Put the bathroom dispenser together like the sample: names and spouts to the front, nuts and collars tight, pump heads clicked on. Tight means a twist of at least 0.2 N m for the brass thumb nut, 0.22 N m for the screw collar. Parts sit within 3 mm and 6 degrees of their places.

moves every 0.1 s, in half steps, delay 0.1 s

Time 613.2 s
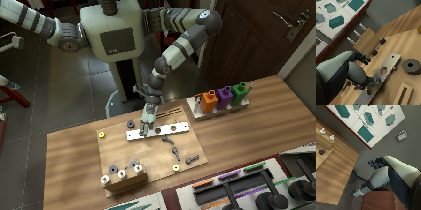C558 R397595316500600500498500400081t513490603i518589604m503590605r489590602e365562395 L486666328489597478511523597054t513494604i520427605m505427605r492466555e545593398

L537488502528472490500
L537486502525470490500
L534488503523470491500
L527508503514478493500
L517530504509486494500
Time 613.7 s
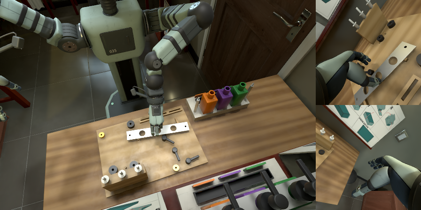C558 R397595316500600500498500400081t513490603i518589604m503590605r489590602e365562395 L495665329499600498488502599054t513494604i520427605m505427605r492466555e536586396

L509534504
L503524502
L501512503
hold
hold
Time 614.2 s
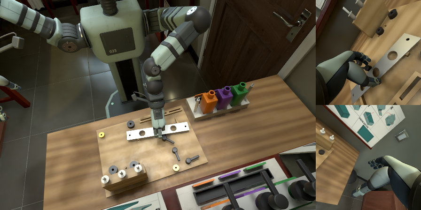C558 R397595316500600500498500400081t513490603i518589604m503590605r489590602e365562395 L496671329501600500485501599054t513494604i520427605m505427605r492466555e535588394

hold
L499516504t500499500i500502500m500501500
L499530504
L499530504
L499518502t500499500
L499508502
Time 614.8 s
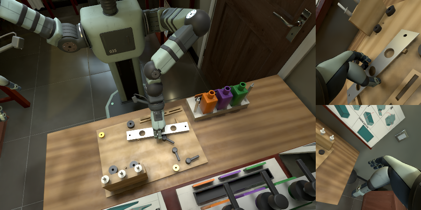C558 R397595316500600500498500400081t513490603i518589604m503590605r489590602e365562395 L496676330501600500485501599052t513493604i520429605m505428605r492466555e535591392

L501502503
L500498507
L500498512
L501498513
L501498513
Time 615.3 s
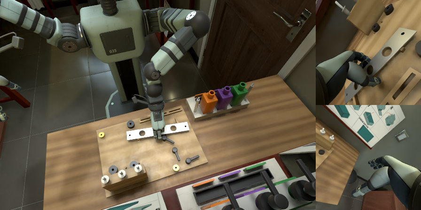C558 R397595316500600500498500400081t513490603i518589604m503590605r489590602e365562395 L496677331501600500485501599052t513493604i520429605m505428605r492466555e535591392

L498498513
L498498513e507506500
Le507508500
hold
L503500502
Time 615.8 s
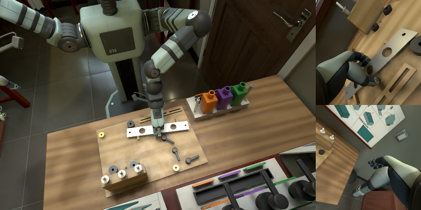C558 R397595316500600500498500400081t513490603i518589604m503590605r489590602e365562395 L495676333501600499485501599052t513493604i520429605m505428605r492466555e536591393

L506500499t500498500i500502500m500502500
L506500499t500496500
L506498499t500492500i500504500m500503500r500500498
L504498501t500499500i500501500m500501500r500500501
Lt500502500i500499500r500500501
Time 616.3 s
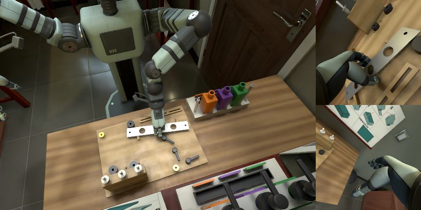C558 R397595316500600500498500400081t513490603i518589604m503590605r489590602e365562395 L496677332501600500485501599044t513488604i520432605m505431605r492466554e537592393

Lr500500501
Lt500496500i500504500m500503500
Lm500505500
Li500505500
Lt499500500i500501500m500502500
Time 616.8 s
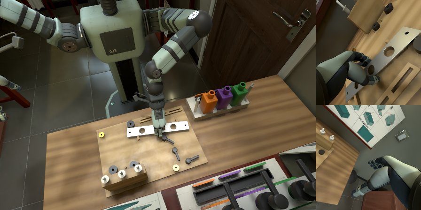C558 R397595316500600500498500400081t513490603i518589604m503590605r489590602e365562395 L497677332501600499485501599041t513487605i520434605m505433605r492466556e537592393

Lt500496500i500501500r500500499
Lt500493499i500502500m500502499r500500497
hold
Lt501492499i499504500m500504500
Lr500500498
Lr500500498
Lm500504499r500500498
L502496501r500500498
